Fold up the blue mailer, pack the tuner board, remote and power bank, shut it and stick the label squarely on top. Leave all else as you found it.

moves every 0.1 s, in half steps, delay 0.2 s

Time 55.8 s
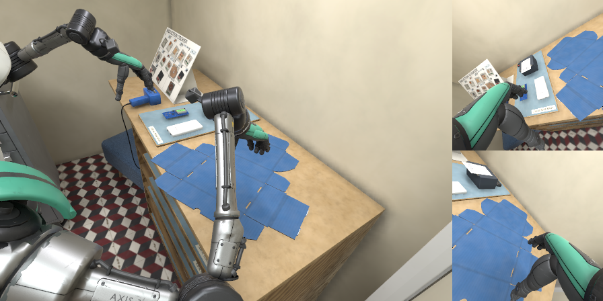C538 R515598367500600500566500575096t515488623i521606624m504606625r487607622l472604602e499596277 L432586426500600500434499425096t515512623i521394624m504394625r487393622l472396602e340570431

hold
R498492499 L498492499
R498476499501500498500e493488505 L497476497501500498500e511506496
R498456499e488472505 L497456497e518502491
R497440497e485458506 L497442497e519488487
R497440497e487456510 L497442497e520482485
R500450500e486460507 L500450500e514478486
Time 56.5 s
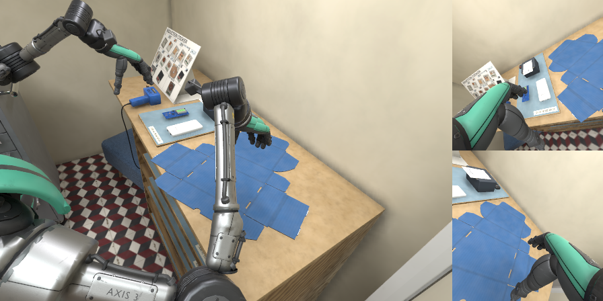C538 R515589366501600501566499575096t515488623i521606624m504606625r487607622l472604602e498591278 L432578426500600500434500425096t515512623i521394624m504394625r487393622l472396602e342570430

R502460501e486462504 L502460501e511478486
R502466501e486464501 L503466503e510482485
R502470501e486466501 L502470501e510486485
R502482501e486478501 L502482501e510498485
R502498501499500502500e490496502 L502498501499500502500e510510490
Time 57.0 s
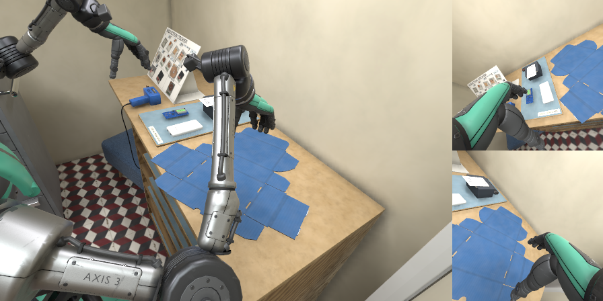C538 R515578367501600501566499575096t515488623i521606624m504606625r487607622l472604602e494581280 L432567426500600500434500425096t515512623i521394624m504394625r487393622l472396602e346565426

hold
R502502501
hold
hold
B501496500
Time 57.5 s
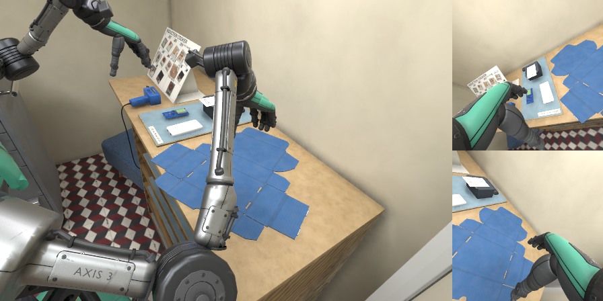C538 R516579367500600500566500575096t515488623i521606624m504606625r487607622l472604602e493580280 L432567426499600499434499425096t515512623i521394624m504394625r487393622l472396602e347566425

B503484501
B506468501
L509498495 B508455502
B510449501
B509452501
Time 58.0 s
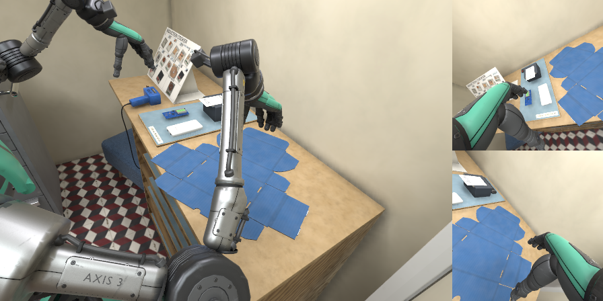C538 R524578362501600500565500576096t515488623i521606624m504606625r487607622l472604602e503580275 L440567422500600499434499424096t515512623i521394624m504394625r487393622l472396602e356566419

B507464501
B503482501
hold
hold
hold
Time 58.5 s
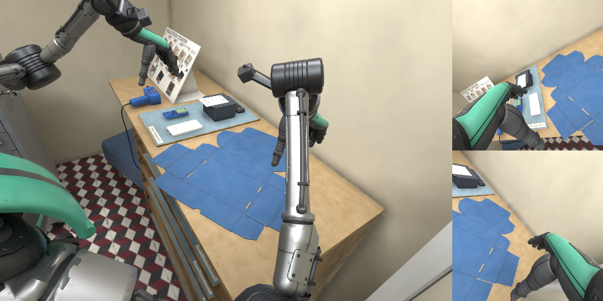C538 R540579353499600500565500576096t515488623i521606624m504606625r487607622l472604602e516580267 L456567412499600500435499424096t515512623i521394624m504394625r487393622l472396602e370566411

hold
hold
hold
hold
hold
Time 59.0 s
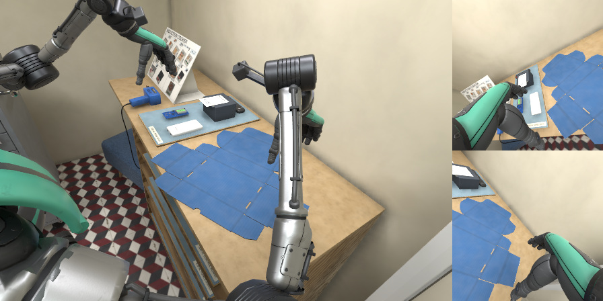C538 R538578354500600500565500576096t515488623i521606624m504606625r487607622l472604602e516580268 L455567413499600499435499424096t515512623i521394624m504394625r487393622l472396602e369566411

hold
hold
Re498506506
Re488526524
R499498502e477546543
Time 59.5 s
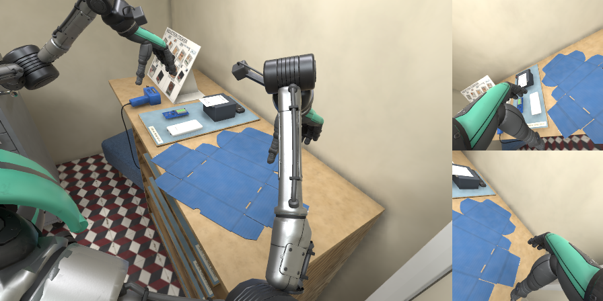C538 R538578354500600500565500576096t515488623i521606624m504606625r487607622l472604602e516581268 L454567413500600499435499424096t515512623i521394624m504394625r487393622l472396602e369566411

Re470552556
Re465550559
Re460544561
R500498500e459538562
R500498500e456534563
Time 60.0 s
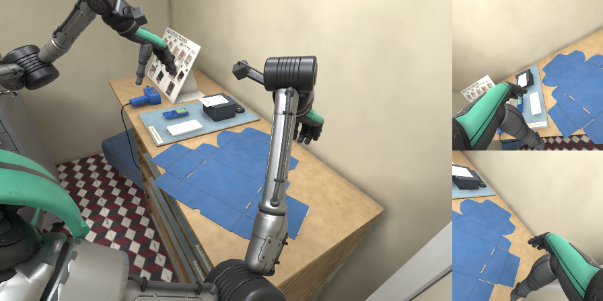C538 R538578354499600500565500576096t515488623i521606624m504606625r487607622l472604602e508592281 L454567413500600499435499424096t515512623i521394624m504394625r487393622l472396602e369566411

Re462524552
hold
hold
hold
R515530507497490497500t500502501i500498501m500498500r500498500l500499501 L506536508500506503500r500502500l500502501e480498502
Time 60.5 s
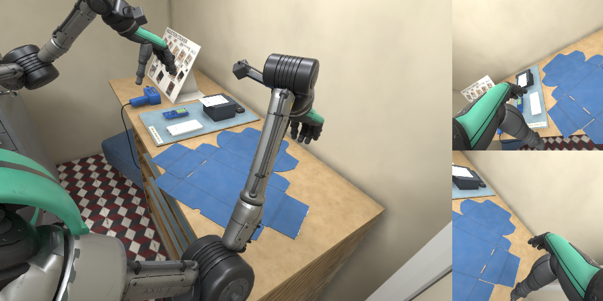C538 R538578354499600500565500576096t515488623i521606624m504606625r487607622l472604602e501597291 L454567413500600499435499424096t515512623i521394624m504394625r487393622l472396602e369566411

R530560514495478496500t500507502i500496501r500495500l500497502 L513572519501512506500t500492502i500504501m500502500r500505500l500503502e469508500
R536578519494474498500t500501500i500498500m500498500r500498500l500499501 L515594526499514507500t500498501i500502501r500502500l500501500
R538574520494474498500t500504500i500496500m500495500r500496500l500497501 L517592527501516506500t500496501i500505501m500505500r500505500l500501501
R537576518493474496500t500502500m500495500l500497501 L515592526502516507500t500498500m500505500l500503501
R537576518493472496500t500509502i500495501m500498500r500495500l500497502 L517592524502516507500t500495500i500506500m500505500r500505500l500503502
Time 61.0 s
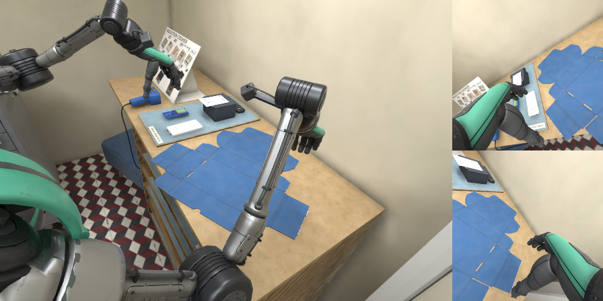C538 R544590357501600496554502584096t515492624i521602625m504604625r488603622l472602604e501600288 L457581417496600500429497430096t515508624i521397625m504396625r488397622l472399604e365568411

R537574518494474498500t500522502i500488502m500495501 L515592523499514507500t500497500i500502500m500501500r500503500
R536574519494474498500t500504500i500496500m500495500r500496500l500499501 L517592524501514506500t500487502i500506501m500504500r500504500l500503502
R536574519495474496500r500496500 L517592524502516507500t500498500i500501500m500502500r500502500l500498499
R536574519495474496500t500495499i500502499m500499499r500495500l500496502 L517592524502516507500t500498499i500503499m500505500r500505500l500502501
R537574518495474496500t501515500i500492501m500496500 L515592523501516506500m500505500l500504502e508520494
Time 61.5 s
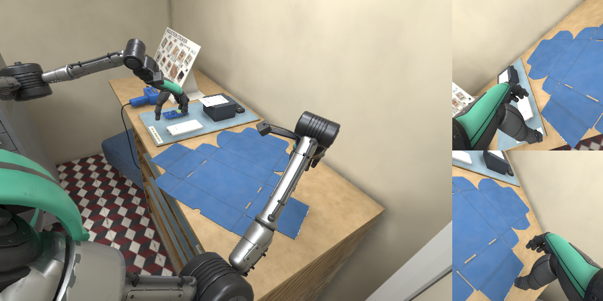C538 R553610362505599490532508594074t515505626i521592626m504596626r488597622l472596606e501600285 L461605423489599501420492440079t515498626i521405626m504402625r488404622l472403606e363576409

R537574518494474498500t500502499i500496500m500495500r500496500l500498501 L514590524501514506500t500497500i500504500m500505500r500505500e511518493
R536576519493474496500t500499499m500495500r500497500 L515590526501514506500i500504500m500505500l500504502e515520491
R533568517495474496500t500504500i500497500m500496500 L515584523501514506500t500489500i500506500m500502500
R520544511497484497500t500498500i500500499m500499500 L510556513502510504500t500499500i500501500m500502500
R507516504i500501500 L505520504t500493500i500504500m500504500
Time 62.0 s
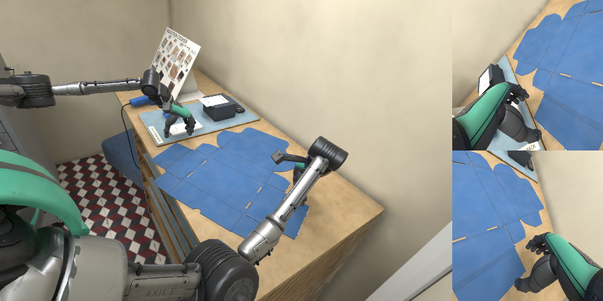C538 R564631367510598486507514599067t515507625i521589626m504590625r488590622l472592608e503595291 L465631430482598504413486453069t515494625i521411625m504410625r488410622l472408608e367583406

R500500500 Lt500504500i500499500m500501500
R498498499501500498500
hold
hold
R500500500 L500502500
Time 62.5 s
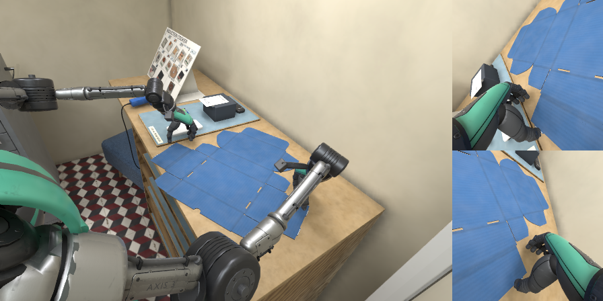C538 R565633367511598486505514599070t515505625i521590626m504590625r488590622l473592608e503595292 L465633431482598505412486454068t515494625i521411625m504411625r488410622l472408608e368583406

R500506500 L498506499
R500510500 L498510499
R500512500 L500512500
R500512500 L500512500
R500512500 L500512500
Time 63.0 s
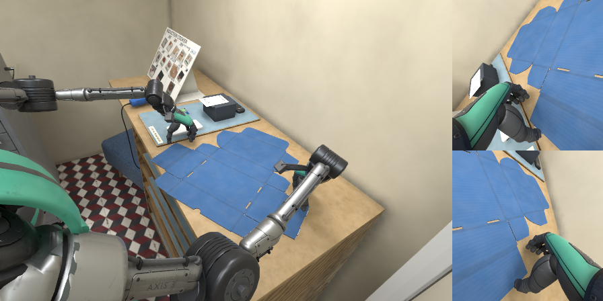C538 R565635367511598486505514599070t515505625i521590626m504590625r488590622l473592608e503595292 L465635431482598505412486454069t515495625i521411625m504411625r488410622l472408608e368584405

R498512499 L500512500
R498512499 L500512500
R500500500 L500500500
L500494500
hold
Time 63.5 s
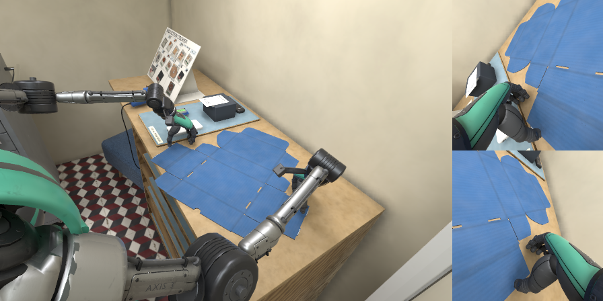C538 R565637367511598486505513599070t515505625i521590626m504590625r488590622l473592608e503595292 L465638431482598505412486454069t515495625i521411625m504411625r488410622l472408608e368585405

hold
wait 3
L500502500
Ri500500499 L500508500
L500512500
L500512500
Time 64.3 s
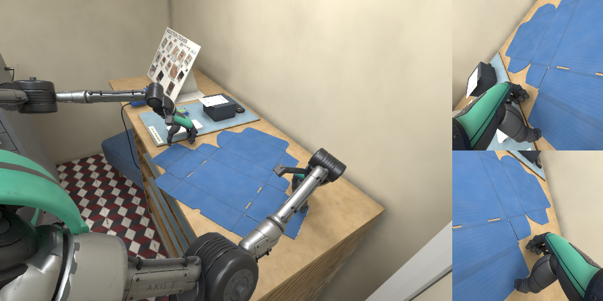C538 R565637367511598486505513599070t515505625i521589625m504590625r488590622l473592608e503595292 L465638431482598505412486454069t515495625i521411625m504411625r488410622l472408608e368585405

L498498499
Ri500500501 Li501498500
hold
hold
hold
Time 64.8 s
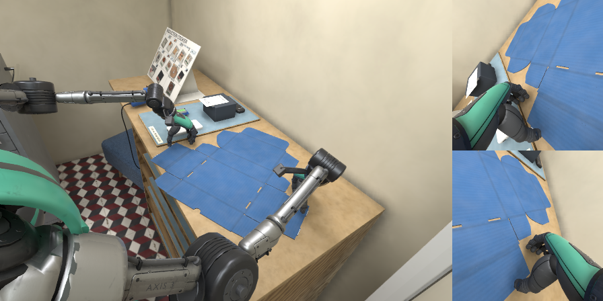C538 R565637368511598486505513599069t515505625i521589626m504590625r488590622l473592608e503595292 L465638431482598505412486454070t515495625i521411625m504411625r488410622l472408608e368585405

L500500500
R498500496 L498500496
R492502488 L492500488
R485502480 L486500483
R482502475 L485500480497498500500
R482502475 L487500479497504500500
R482502478i500499499 L488500474500514500500
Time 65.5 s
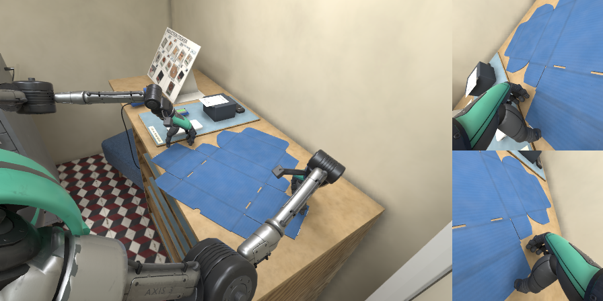C538 R563637365512598486505513599070t515505625i521590626m504590625r488590622l473592608e501599288 L463638428482598505412486454070t515495625i521410625m504411625r488410622l472408608e365586405

R479502475 L487500471500524500500i499501501
R473502467497502500500 L485500467500530500500
R466500459497504500500 L484500466500532500500
R460500451499504502500i501499501 L484500466500532500500
R455502448499504502500 L489502473499526502500i501501500
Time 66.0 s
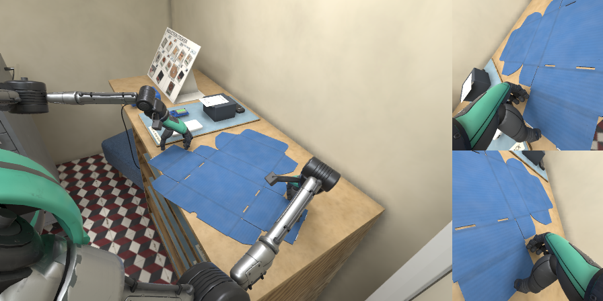C538 R557637358512598486506514599070t515505625i520590625m504590625r488590622l473592608e498605279 L460638422484598507406487470070t515495625i520411626m504411625r488410622l472408608e359585405

R454504446499504502500 L496502483
R454504446499504502500 Li502499499
R455504448499504502500
R455504448499504502500i502500500 Li502498499
R454504446497504503500
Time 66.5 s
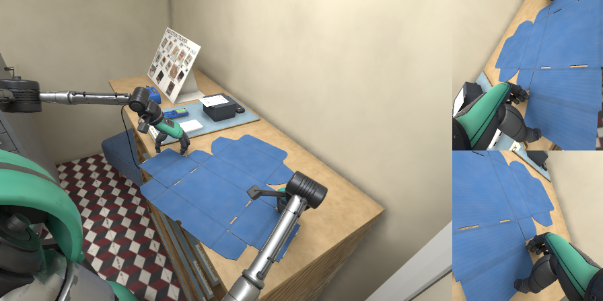C538 R547637345512598486510513599069t515505625i520589625m504590625r488590622l473592608e492611263 L458638417485598509402486483069t515495625i520413625m504411625r488410622l472408608e357585405

R454504446497504503500e464516450 Li501497500
R454504446e460514451
R455504448497504500500
R456504446497504500500 Li500498501
R458504447497504500500
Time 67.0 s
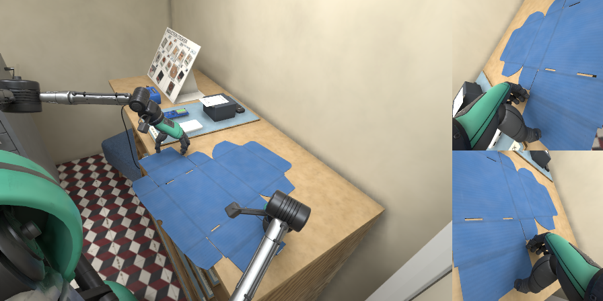C538 R535637331511598486514513598070t515505625i522590625m504590625r488590622l473592608e482615250 L458638417485598509402486483070t515495625i522410625m504411625r488410622l472408608e357585405

R461504453497504503500
R468504461497504503500i500497501 Li500501500
R473504467i500497501
R479504475497502500500i500496501 Li499502500
R489504485
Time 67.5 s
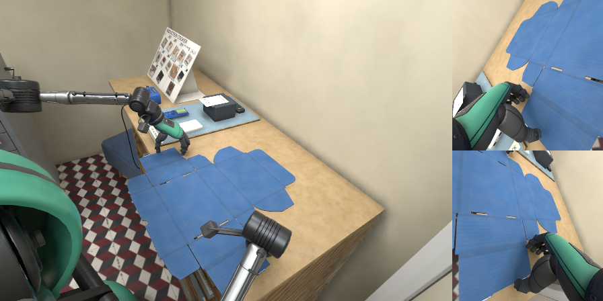C538 R526637321510598486517513598071t515505625i522591625m504590625r488590622l473592608e474615241 L458638417485598509402486483071t515495625i522409626m504411625r488410622l472408608e357585405

Ri500496500 Li499502500
Ri500496500
Li500502500
R506500499499498502500t500498500i500499500m500502500r500502500l500501500 L500498500501504498500
R520492501497490503500 L503488500507516495500
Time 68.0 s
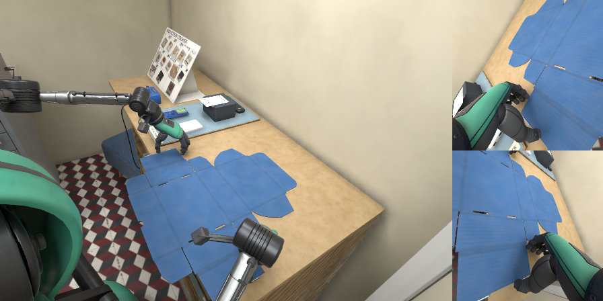C538 R523637318510598485518513597070t515505625i521589626m504590625r488590622l473592608e471615238 L458638417485598509402486483070t515495625i521410625m504411625r488410622l472408608e357585405

R536482504497482503500t500496500i500502500m500503500r500503500l500503499 L505478497512528492500
R542476506499476504500i500503500 L506474489515534489500i500499500
R542474506499476504500t500496500i500505500m500503500r500503500l500504498 L506476477515536489500
R540474505500478503500i500504500 L505480463513534490500
R540474505500478503500t500496500i500505500m500504500r500504500l500503499 L505486450512534489500
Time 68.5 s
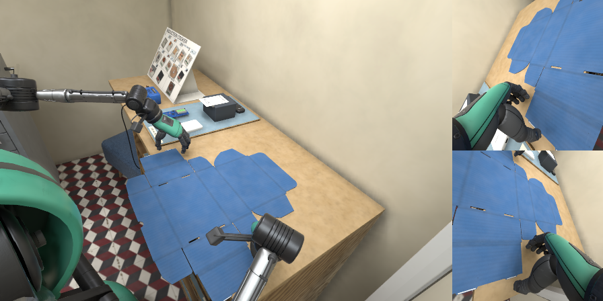C538 R530633318509598485505514599076t515501625i521591626m504593625r488593622l472594607e481612241 L459634416494598519400493502070t515495625i521411626m504411625r488410622l472408608e353583405

R540474505500478503500l499504498 L504492436512534489500
R540474505500478503500t500497500i500503500m500504500r500504500l499506498 L503496424513534487500
R540476505502478504500 L503500414513534487500e487502497
R540476505499478504500t500497500i500503500m500503500r500503500l499505498 L502504409512534489500
R542476506499478504500 L502508406513534490500
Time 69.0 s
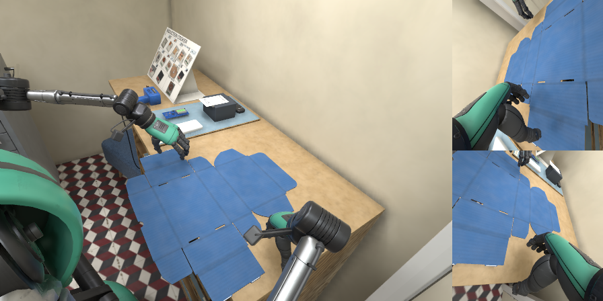C538 R540627320509599487485514598088t515496625i521598626m504598625r488599622l472597606e493606246 L461631401512595530405502532070t515495625i521411626m504411625r488410622l472408608e349583404

R543474504500478503500t500497500i500503500m500503500r500503500l500502499 L501512408512534489500
R542474503500478503500 L499516413513536487500
R540474505500478503500t500497499i500503499m500504500r500504500l500503498 L498516421513534487500
R539476506500478503500 L499516429512534489500
R539476506499478504500t500496499i500503499m500504500r500504500l500503498e537458530 L500518438512534489500
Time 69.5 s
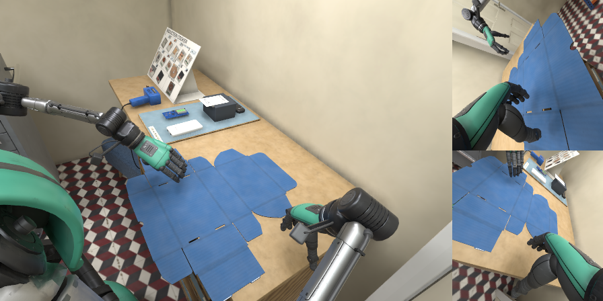C538 R550621321508599488467514593095t515492624i522602625m504602625r487602622l472601604e502600252 L462633380529589534418505557070t515495625i521411626m504411625r488410622l472408608e348586403

R540476505499478504500r500502500e538450526 L499518450512536489500
R537478505500480503500e533452522 L499514460510532490500
R522486502e518472512 L499508479507518495500
hold
hold
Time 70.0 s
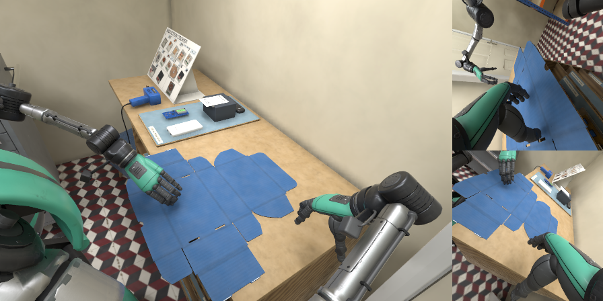C538 R560615322506599490448512584096t515488623i522605624m504606625r487607622l473601604e512588260 L463637364549581532440505580070t515495625i521411626m504411625r488410622l472408608e349588402

hold
Rt502501500i500501499
Rt523511502i501509496m500505499r500501499
Rt551543495i502521489m500517496r499510496l498504498
Rt557572477i504533478m500532489r498516493l494512492
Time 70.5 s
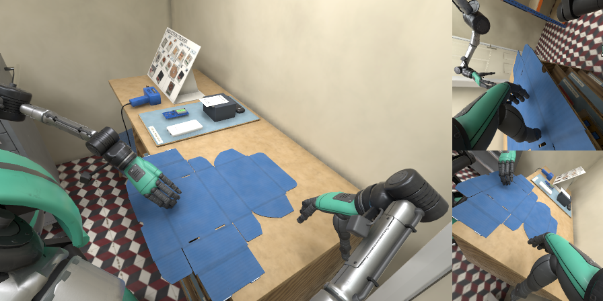C538 R561615322507599490448512584096t517489623i522605625m504607625r487607622l473601604e512588260 L463637364549581532441504581070t515495625i521411626m504411625r488410622l472408608e349588402

Rt529588458i505532475m500533485r496526485l490517487
Rt491574458i503519483m501526482r496527480l490516485
Rm501513489l494509490
Rt483518490i500503496m500507493r499509492
Rt492506497l499503496
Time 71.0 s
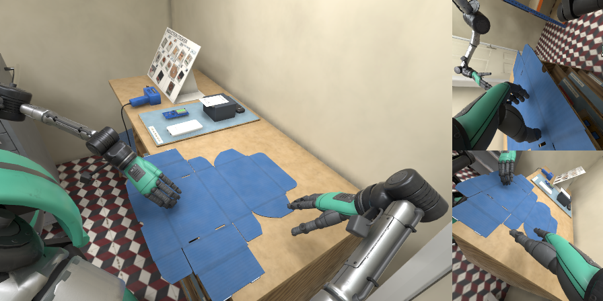C538 R561615322507599490448512584038t569592581i526641600m504649607r483639603l462619591e512588260 L463637364549581532441504580070t515495625i521411626m504411625r488410622l472408608e349588402

R501508498t495503499r500501499l499503496
R504532501t497502499 L498506499
R506556502 L498510499
R507568504t501500499 L498512499
R507568504 L498512499
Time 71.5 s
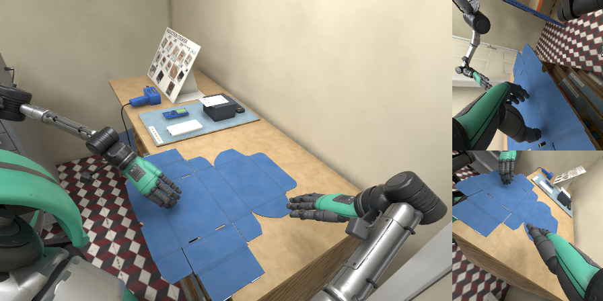C538 R561619322506599490448512584028t556604575i526641600m504653602r482645598l461619590e511590260 L462638364549581532441504580070t515495625i521411626m504411625r488410622l472408608e349589401

R504566508502500501500t499500500 L497516500
R499560517506500502500 L499514502
R486548533511500506500 L500510500i501500500
R474536544514500509500
R468526551515500510500 L498502499
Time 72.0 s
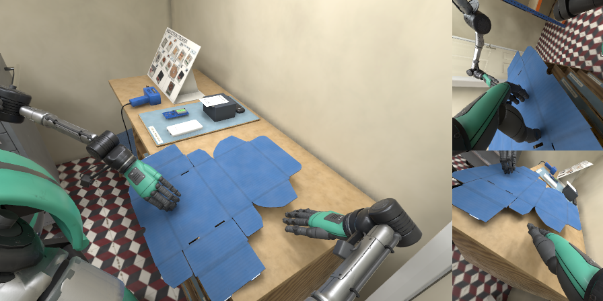C538 R562636325505600492447509584028t555604574i526641600m504653602r482645597l461619589e508594263 L462640364549581532441505580070t515496625i520410625m504411625r488410622l472408608e348589401

R467522553516500508500 Li502500500
R467522553516500508500
R467522553518500510500
R467520553517500511500 Li501501500
R467520553517500511500
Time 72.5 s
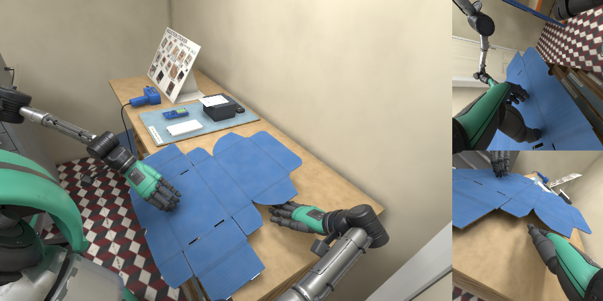C538 R554642337497600504447495585028t555604574i526641600m504653602r482645597l461620589e505598268 L462640364549581532441505580070t515496625i521410625m504411625r488410622l472408608e348589401

R467520553518500510500
R469518547516500508500
R482510529511500506500
hold
hold
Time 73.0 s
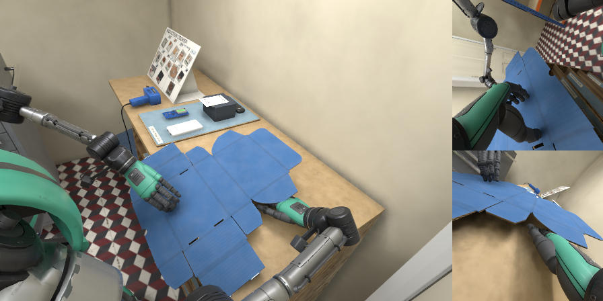C538 R545648352488597520448477582028t555604574i526641600m504653602r482645597l461620589e501603275 L462641364549581531441505580070t515496625i521411625m504411625r488410622l472408608e348590401

hold
hold
L518474512
L539450525
L559442535
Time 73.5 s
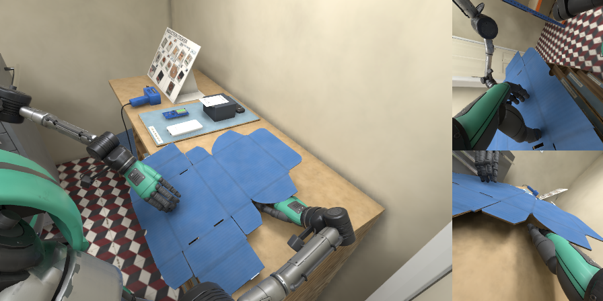C538 R545647353487597521449476582028t555604574i526641600m504653602r482645597l461620589e501603275 L463639365549581532441504580070t515496625i522411625m504411625r488410622l472408608e349589401

L567458542i499500500
L564484539
L553508533
L532524521
Rl499503497 L515526510
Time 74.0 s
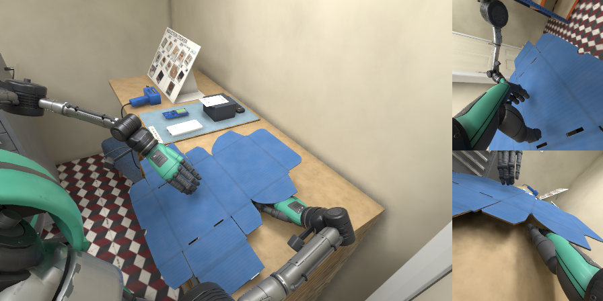C538 R545648353487597521449476582028t555604574i526641600m504653602r482645597l461620589e501603275 L477632373549581532441504580070t515496625i521411625m504411625r488410622l472408608e360586405

L503528503
L502528501i500499500
Rl500502497 L500526503i501499500
Rl500501498 L500524503500500500500
Rt499501500l500500499 L500524503
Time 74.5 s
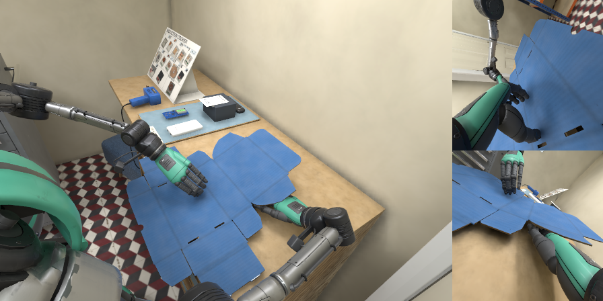C538 R545648353487597521449476582028t555604575i526641600m504653602r482645597l460623585e501603275 L481637375549581532441505580070t514496625i520412625m504411625r488410622l472408608e364588403

R500498500l500499501 L499526502i502498501
Rt501501499
Lt504499500
Rt502501498 Lt505499500i504497500
hold
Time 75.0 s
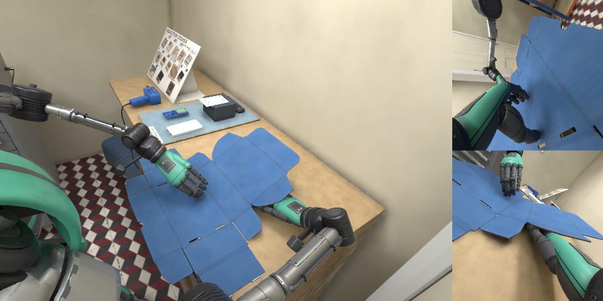C538 R545648352488597521449476582028t554604576i526641600m504653602r482645597l460623585e501603275 L481639375551580531441506581070t512496624i519412626m504411625r488410622l472408608e363589403

R499496504502500501500 Lt506498500i504496500
R488482518509506505500t502500498 Lt507498500i504496500
R478468533517510511500t502500497 Li505496500
R471460541523510513500 Lt507497501
R475456539526506516500t501502497 Lt508497501
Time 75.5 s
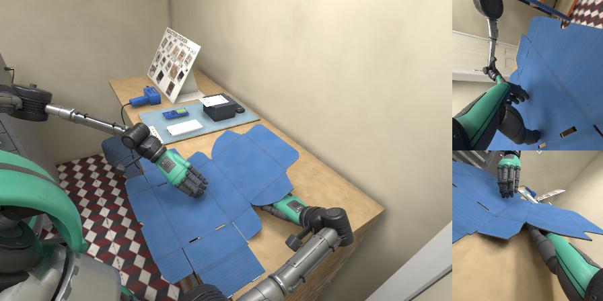C538 R542645356485595527452470583029t555603575i526641600m504653602r482645597l460622585e499605274 L481639375551580531441506581070t513497624i520412626m504411625r488410622l472408608e363589403

R482454529527498517500t503501497 L498520499i505496500
R485448521527490517500t502501498 Lt508498501
R483446512526486516500
R472450503523484513500t503500499 Lt508498501
R462458490514486509500 Li504496499
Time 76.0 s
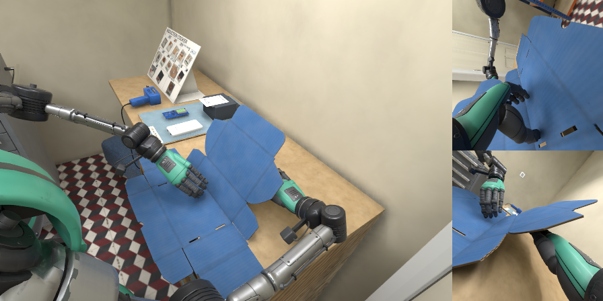C538 R536632363472584546456445571027t555605573i526641600m504653602r482645597l460622585e497606278 L481638376551580532441505580070t514496624i521411626m504411625r488410622l472408608e364589403

R452466479505488504500t504499499 Lt509498500
R446476471499490502500t501500499 Li504495500
R443486469499490502500t503499500
R443496466
R453502472 Lt510497501
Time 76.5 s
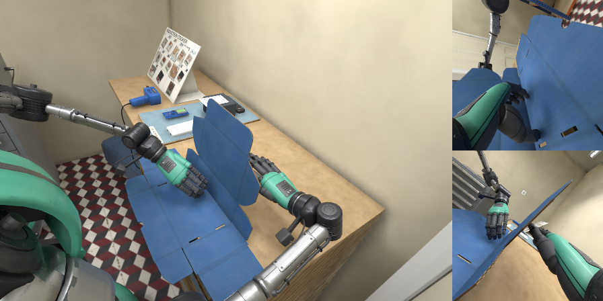C538 R524624358464580548451440564027t555605573i526641600m504653602r482645597l460622585e492611272 L481638376551580532441505581070t514496624i521411625m504411625r488410622l472408608e364589403

R498504499t504498501
R551506529500502500500
R581514546500506500500t503498501
R583526544500512500500t503498501
R577538535495518496500t501499501 Lt510498500
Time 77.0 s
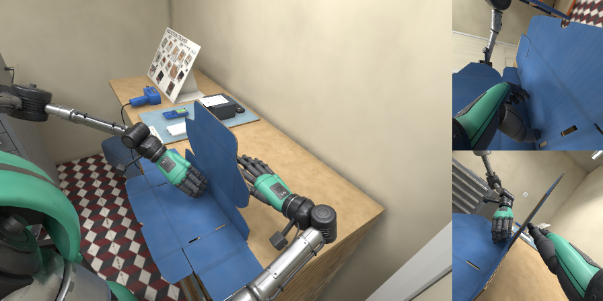C538 R524624358464580548452440564029t557604574i526641600m504653602r483645597l460622585e491612271 L481638376551580532441505581070t514496625i521411625m504411625r488410622l472408608e364589403

R572546526488522490500 Li503495500
R566552518479524485500t499500500 Lt511498500
R558550511476520485500
R537534505483512489500t499501499
R517514501492506494500
